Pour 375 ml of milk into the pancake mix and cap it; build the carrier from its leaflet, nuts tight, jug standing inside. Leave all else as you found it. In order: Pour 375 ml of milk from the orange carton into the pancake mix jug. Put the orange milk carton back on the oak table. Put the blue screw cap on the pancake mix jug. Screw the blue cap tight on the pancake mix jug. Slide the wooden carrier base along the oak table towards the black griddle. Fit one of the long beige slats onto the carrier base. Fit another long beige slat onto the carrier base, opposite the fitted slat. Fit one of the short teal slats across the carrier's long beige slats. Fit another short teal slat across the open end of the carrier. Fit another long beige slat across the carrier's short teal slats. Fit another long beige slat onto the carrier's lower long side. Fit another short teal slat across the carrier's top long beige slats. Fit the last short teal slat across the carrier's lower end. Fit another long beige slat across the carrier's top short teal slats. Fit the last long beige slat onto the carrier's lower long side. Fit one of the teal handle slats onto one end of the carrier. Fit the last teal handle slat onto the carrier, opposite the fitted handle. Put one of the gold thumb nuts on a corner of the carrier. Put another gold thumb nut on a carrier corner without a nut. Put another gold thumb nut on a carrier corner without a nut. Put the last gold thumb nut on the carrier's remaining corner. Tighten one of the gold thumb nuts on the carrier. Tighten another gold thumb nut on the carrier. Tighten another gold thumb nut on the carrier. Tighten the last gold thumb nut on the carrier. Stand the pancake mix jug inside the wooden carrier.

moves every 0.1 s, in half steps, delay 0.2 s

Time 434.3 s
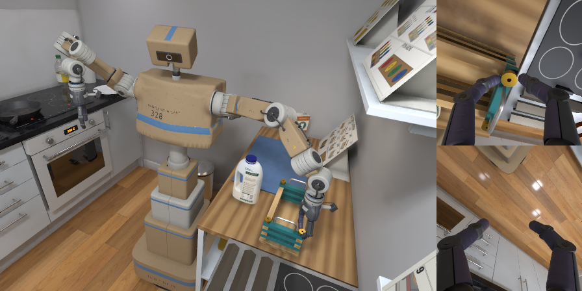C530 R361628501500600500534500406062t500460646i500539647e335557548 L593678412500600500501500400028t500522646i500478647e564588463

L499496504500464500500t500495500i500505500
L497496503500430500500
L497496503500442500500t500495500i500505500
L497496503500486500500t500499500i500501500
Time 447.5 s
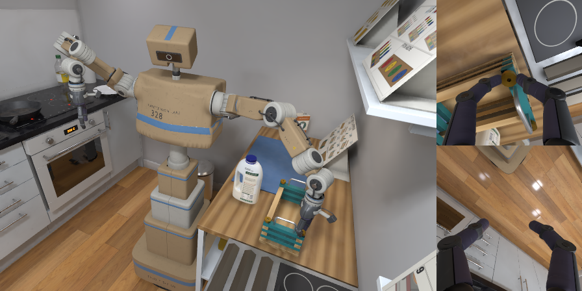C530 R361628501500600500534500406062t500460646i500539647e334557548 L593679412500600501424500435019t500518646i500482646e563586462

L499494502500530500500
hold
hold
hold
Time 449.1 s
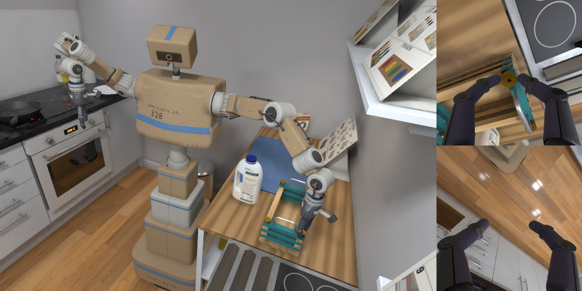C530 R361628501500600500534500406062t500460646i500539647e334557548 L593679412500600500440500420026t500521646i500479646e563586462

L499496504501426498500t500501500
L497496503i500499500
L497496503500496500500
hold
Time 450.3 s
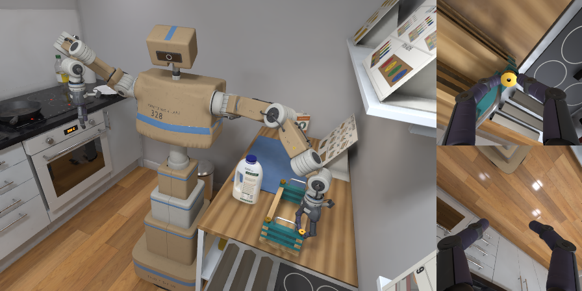C530 R361628501500600500534500406062t500460646i500539647e334557548 L593679412500600500524500403020t500518646i500481647e564589462

L499494504500614500500
L499494504500614500500
L500494503497614500500
L500494503499614502500
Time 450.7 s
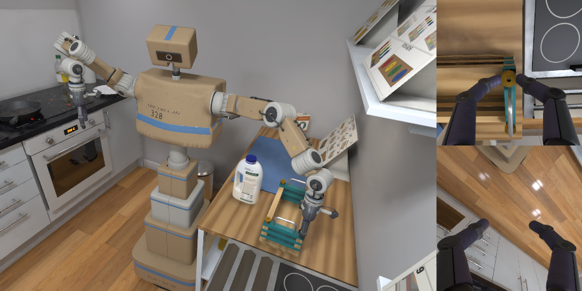C530 R361628501500600500534500406062t500460646i500539647e334557549 L593679412500600501451501413019t500517646i500482646e563587462

L500494503500606500500
L500494503500570500500
hold
hold
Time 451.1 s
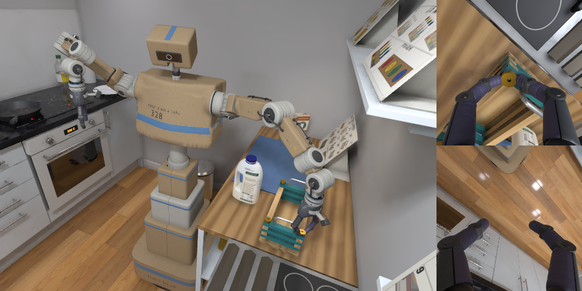C530 R361628501500600500534500406062t500460646i500539647e334557549 L593679412500600501405500470019t500517646i500482646e561585461

hold
Lt500494498i500508497
L499494502498490499500t500500499i500501500
L499494502498448499500t500502500i500498500
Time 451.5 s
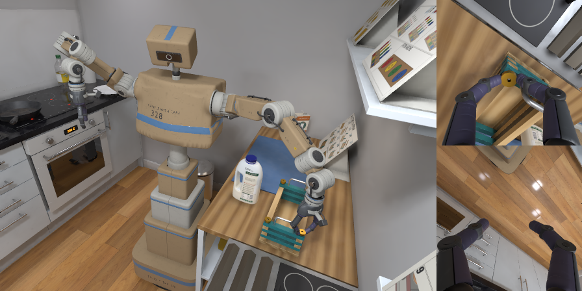C530 R361628501500600500534500406062t500460646i500539647e334557548 L593679412500600501403500475019t500517646i500482646e561585461

L497496503498404499500t500503500i500496500
L497496503500382500500
L497496503500378500500e508520499
L499496504500378500500
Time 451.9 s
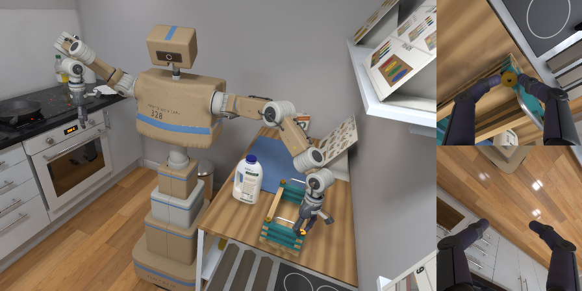C530 R361628501500600500534500406062t500460646i500539647e335557548 L593679412500600500424500435025t500521646i500479646e562585462

L499496504500384500500t500501500
L497496503501426498500
L497496503501472498500t500501500
Lt500501500
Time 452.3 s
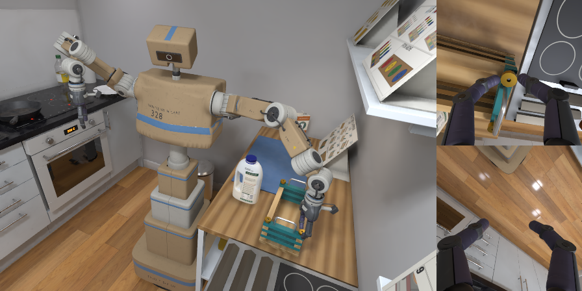C530 R361628501500600500534500406062t500460646i500539647e335557548 L593679412500600500497500400027t500522646i500478646e564588463

hold
hold
hold
hold
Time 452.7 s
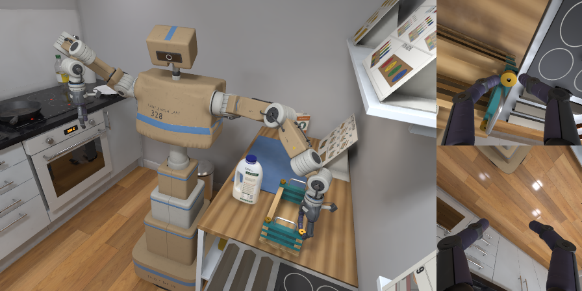C530 R361628501500600500534500406062t500460646i500539647e335557548 L593679412500600500502500400028t500523646i500478646e564589462

L498498506
hold
hold
hold
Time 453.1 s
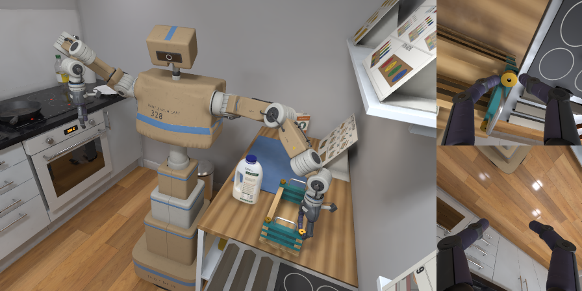C530 R361628501500600500534500406062t500460646i500539647e335557548 L593679412500600500501500400028t500523646i500478646e564588462

L499496502500472500500t500495500i500504500
L499496502500448500500
L497496503500458500500t500495500
L499494504500490500500t500499500i500504500
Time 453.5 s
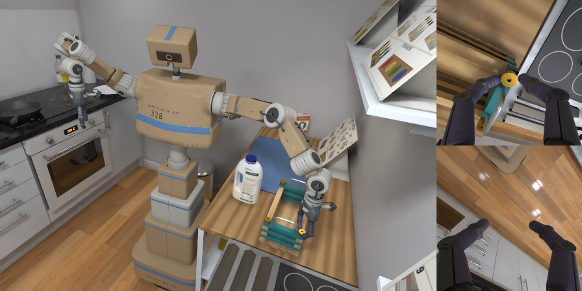C530 R361628501500600500534500406062t500460646i500539647e335557548 L593679412500600500513500401025t500521646i500479646e564589462

L499494504500542500500t500497499i500504499
L499496504500586500500t500492497i500510497
L497496503499606502500t500487495i500516494
L497496503499612502500i500516493
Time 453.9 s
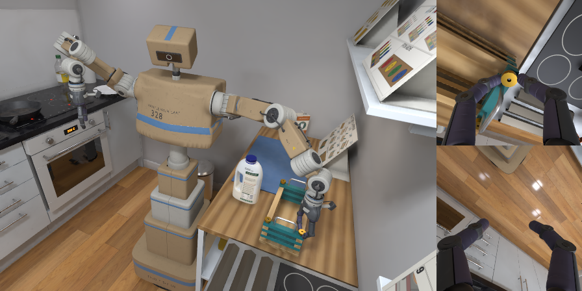C530 R361628501500600500534500406062t500460646i500539647e335557548 L593679412500600500506500400022t500519646i500481647e564589462

L497496503499610502500t500487495i500517493
L499494504498608499500
L499494504498610499500
L497494503500604500500
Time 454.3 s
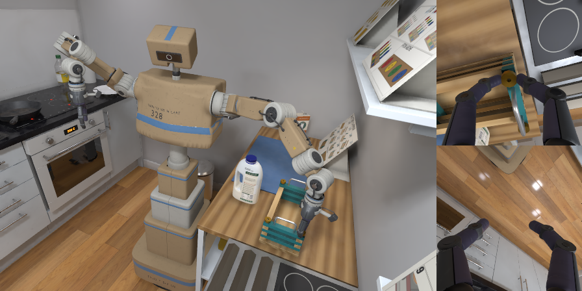C530 R361628501500600500534500406062t500460646i500539647e335557548 L593679412500600500434500425019t500518646i500482646e563586462

L497494503499566502500
hold
hold
L500494503500500500500
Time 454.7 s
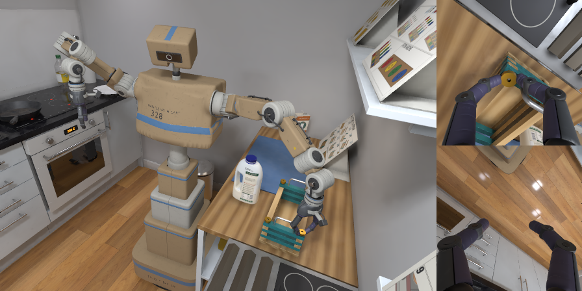C530 R361628501500600500534500406062t500460646i500539647e335557548 L593679412500600500403500475019t500518646i500482646e561585462

hold
hold
L497494503500498500500t500491497i500513496
L497494503500490500500t500497499i500504499
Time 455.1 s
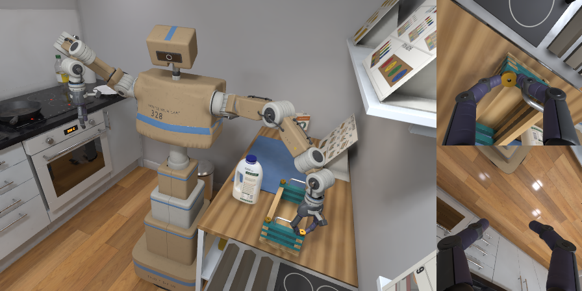C530 R361628501500600500534500406062t500460646i500539647e334557549 L593679412500600500403500475019t500518646i500482646e562585462

L497494503500450500500t500501500i500499500
L497496503498404499500t500503500i500497500
L499496504500380500500t500503500
L499496504500378500500
